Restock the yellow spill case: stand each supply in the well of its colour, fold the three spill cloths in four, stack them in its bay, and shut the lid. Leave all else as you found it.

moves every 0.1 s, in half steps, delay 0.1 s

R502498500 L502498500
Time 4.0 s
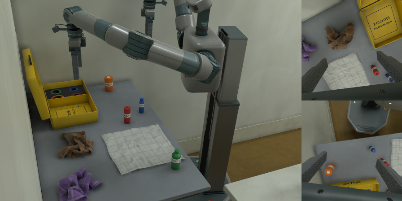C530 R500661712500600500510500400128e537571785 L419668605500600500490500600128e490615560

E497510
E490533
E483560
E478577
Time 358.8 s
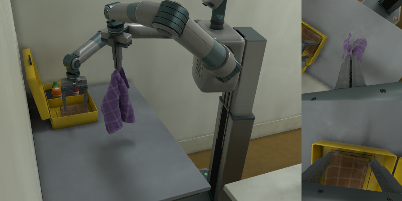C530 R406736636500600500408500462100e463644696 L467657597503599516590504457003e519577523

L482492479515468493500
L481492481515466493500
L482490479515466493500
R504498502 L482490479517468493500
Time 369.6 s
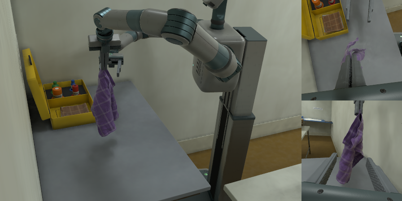C530 R453681628500517401400501500076e494664769 L452654589491593536596499526003e525580513

R507486488510530501500 L490498499500486502500
R503486486510528501500 L492498499500486502500
R503488484508526499500 L492498499500488500500
R499488482510526497500 L492498499500488500500
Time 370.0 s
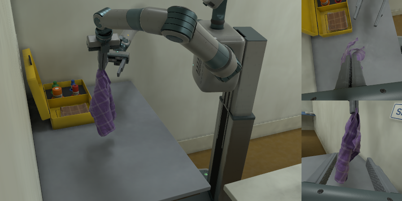C530 R454679626483523404402500518076e491644770 L449654589487593535594500535003e526579514

R496488478512530495500 L490498499500486500500
R494488473514534495500 L488498499500484500500
R492486471516538495500e464358389 L488498499500482500500
R494488469517540493500e468382385 L488498497500482500500
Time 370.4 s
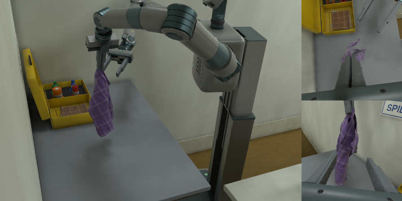C530 R453677623468528409406501533076e485619759 L447654589485593534591500542003e525577516

R494486469517540493500e470406386 L490498499500486502500e497488516
R496488474516538495500e476426392 L494498500500490502500e497490514
R498490478512530497500e480448412
R501494486510522497500e487470437
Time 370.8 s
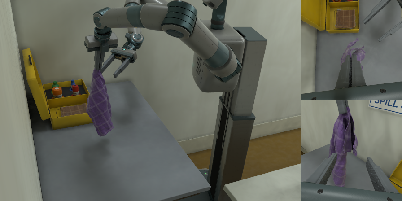C530 R452675617451537421416501554076e481602741 L445654589482593533587500549003e526575518

Re492486465
hold
R502498500500502500500
hold
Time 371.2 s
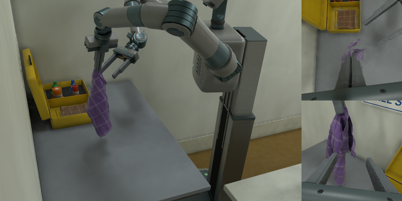C530 R452674615444541428421500561076e479597733 L445654589481593533587500550003e526574518

hold
hold
hold
hold
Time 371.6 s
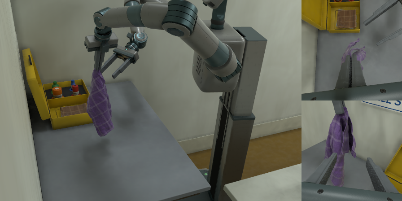C530 R452674615444541428421500562076e479598733 L445654589481593533587500550003e526575518

hold
L502498500
hold
hold
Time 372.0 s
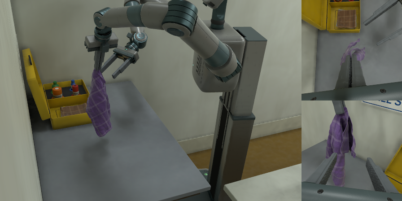C530 R452674615444541428421500562076e479598733 L445654589481593533587500550003e526575518

hold
hold
hold
hold
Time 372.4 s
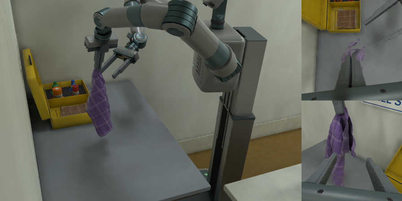C530 R452674615444541428421500562076e479598733 L445654589481593533587500550003e526575518

hold
hold
hold
hold
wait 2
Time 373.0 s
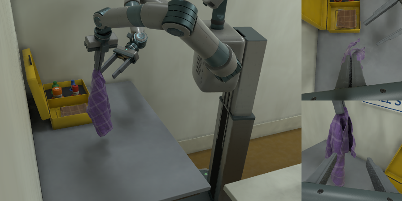C530 R452674615444541428421500562076e479598733 L445654589481593533587500550003e526575518

hold
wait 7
R502498500
R501502492
R497506482
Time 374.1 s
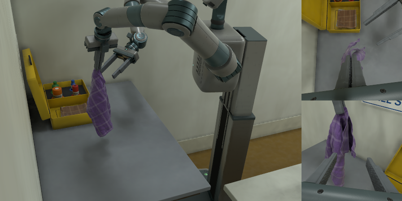C530 R452674615444541428421500562076e479598733 L445654589481593533587500550003e526575518

R492512471
R489516463
R485520461
R481520460
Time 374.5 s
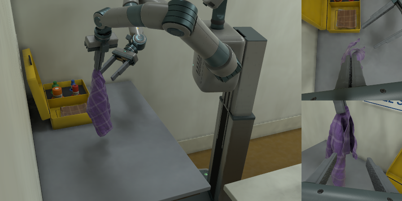C530 R450676611444541428421500562076e477599728 L445654589481593532587500550003e526575518

R479518462
R479518464
R482514471
R485510479
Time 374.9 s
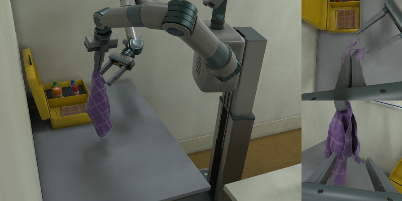C530 R447679605444541428421500562076e473602722 L445654589481593533587500550003e526575518

R493506487
hold
hold
R502498502
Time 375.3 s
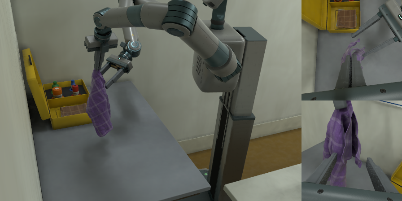C530 R445681602444541428421500562076e472604719 L445654589481593533587500550003e526575518

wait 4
R502498502
hold
hold
R502498502500500500497
R502498502500500500496
hold
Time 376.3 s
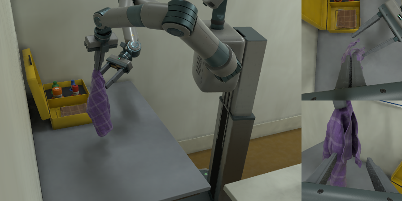C530 R444681602444541428421500562073e472604719 L445654589481593533587500550003e526575518

R502498502500500500497
hold
R502498502500500500497
hold
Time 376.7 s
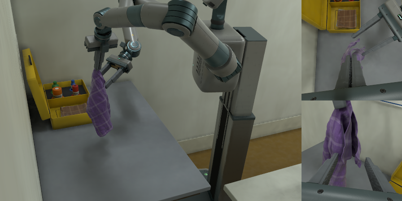C530 R444681602444541428421500562069e472604719 L445654589481593533587500550003e526575518

R502498502500500502497
hold
R502498500500500500497
hold
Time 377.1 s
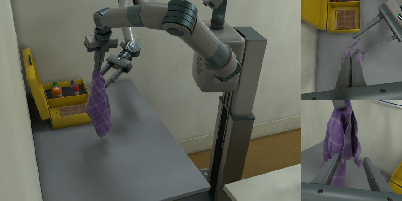C530 R444681602444541428421499562063e472604719 L445654589481593533587500550003e526575518

R502498500500500500497
hold
R504498502500500500497
hold
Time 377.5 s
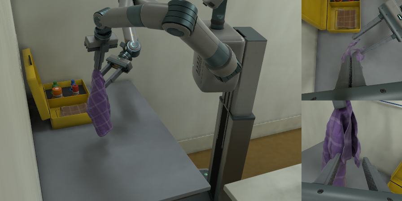C530 R444681602444541428421499562057e472604719 L445654589481593533587500550003e526575518

R502498502500500500497
hold
R502498500500500500497
hold
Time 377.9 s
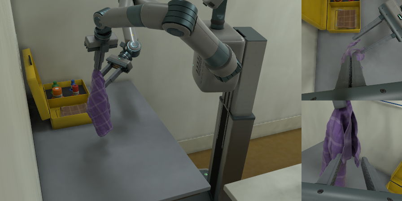C530 R444681602444541428421500562051e472604719 L445654589481593533587500550003e526575518

R502498500500500500497
hold
R502498502500500502497
hold
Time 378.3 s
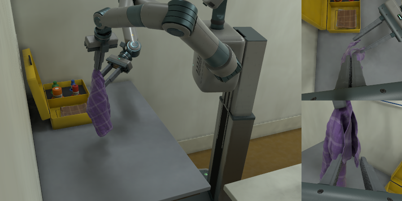C530 R444681602444541428421500562045e472604719 L445654589481593533587500550003e526575518

R504498502500500500497
hold
R502498500500500500497
R502498500
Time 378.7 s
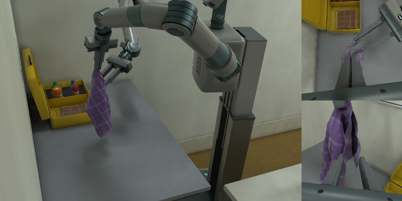C530 R444681602444541428421499562039e472604719 L445654589481593533587500550003e526575518

R502498500498500500497
hold
R502498502500500500497
hold
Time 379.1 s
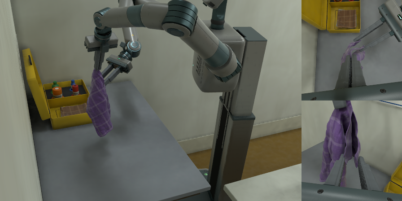C530 R444681602444541428421500562033e472604719 L445654589481593533587500550003e526575518

R502498502500500500497
hold
R502498502500500500497
hold
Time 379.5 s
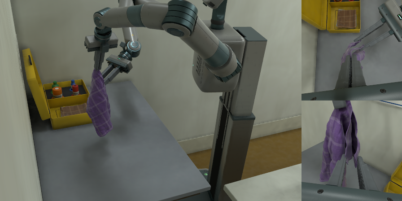C530 R444681602444541428421500562027e472604719 L445654589481593533587500550003e526575518

R502498502500500500497
R504498500
R504498500500500500497
hold
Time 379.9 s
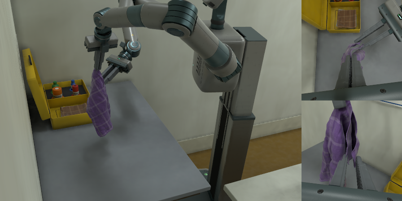C530 R444681602444541428421500562021e472604719 L445654589481593533587500550003e526575518

R502498500500500502497
R502498502
R502498502500500500497
hold
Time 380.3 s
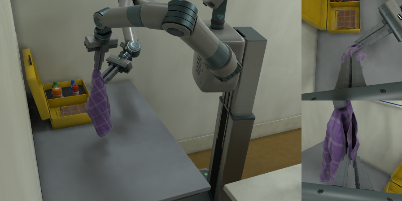C530 R444681602444541428421499562015e472604719 L445654589481593533587500550003e526575518

R502498500500500500497
hold
R502498500500500500497
hold
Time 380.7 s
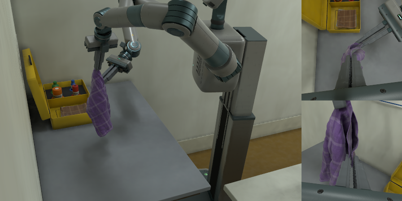C530 R444681602444541428421499562008e472604719 L445654589481593533587500550003e526575518

hold
hold
hold
R504498502500500500497
hold
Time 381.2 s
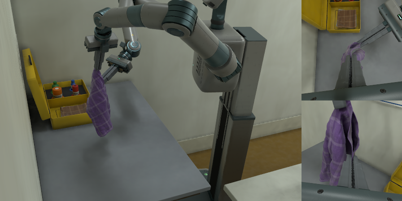C530 R444681602444541428421500562003e472604719 L445654589481593533587500550003e526575518

hold
R502498502500500500504
hold
R500496504504496498500 L504500502502500500500
R499496508510490495500 L504502502
R497494512519484491500 L506506502504502500500
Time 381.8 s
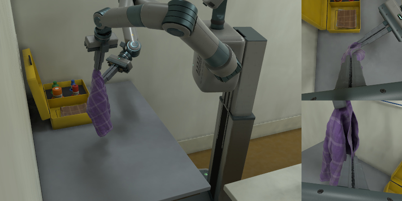C530 R444681602444542428421500561003e472604719 L445654589481593533587500550003e526575518

R497492514523480490500 L508510503506504502500
R497490516525476488500 L508512503506504502500
R497490516527476488500 L508512501506504504500
R497492518527476486500 L506510502506504504500
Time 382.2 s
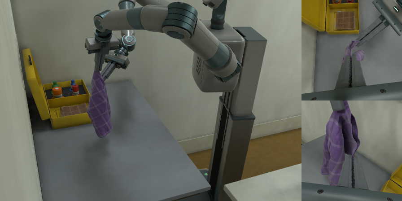C530 R443681604454552428415497553003e477593720 L446656589481592536587499549003e526577516

R497490518529476486500 L506512502506504504500
R497490520527476486500 L506512502506506502500
R499488518527476488500 L508512503506506502500
R499488516527476488500e537446437 L508512503506504502500
